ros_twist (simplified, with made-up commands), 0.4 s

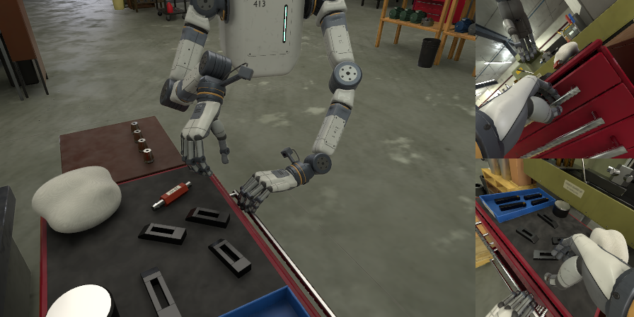R 491 -225 214, 26 23 -94, 64 -77 -1, 42, tips 15 18 124, 21 75 125, 4 75 125, -13 76 122, -27 78 109. L 447 -145 44, 19 -65 -74, -19 72 -67, 12, tips 16 -38 124, 23 -64 125, 4 -64 125, -12 -65 121, -27 -60 109. Camera 1109 -291 626, -83 15 -54, 19 98 -2

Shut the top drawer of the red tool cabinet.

right_twist: {linear: {x: 0.000, y: 0.000, z: 0.000}, angular: {x: 0.00, y: 0.00, z: 0.00}}
right_gripper: {position: 0.042}
right_thumb: {thumb_x: 0.000, thumb_y: 0.000, thumb_z: 0.000}
right_index: {index_x: 0.000, index_y: 0.000, index_z: 0.000}
right_middle: {middle_x: 0.000, middle_y: 0.000, middle_z: 0.000}
right_ring: {ring_x: 0.000, ring_y: 0.000, ring_z: 0.000}
right_little: {little_x: 0.000, little_y: 0.000, little_z: 0.000}
left_twist: {linear: {x: 0.000, y: 0.000, z: 0.000}, angular: {x: 0.00, y: 0.00, z: 0.00}}
left_gripper: {position: 0.032}
left_thumb: {thumb_x: -0.002, thumb_y: 0.032, thumb_z: 0.001}
left_index: {index_x: -0.005, index_y: -0.017, index_z: 0.000}
left_middle: {middle_x: 0.000, middle_y: -0.016, middle_z: 0.000}
left_ring: {ring_x: -0.001, ring_y: -0.017, ring_z: 0.000}
left_little: {little_x: 0.000, little_y: -0.023, little_z: 0.000}
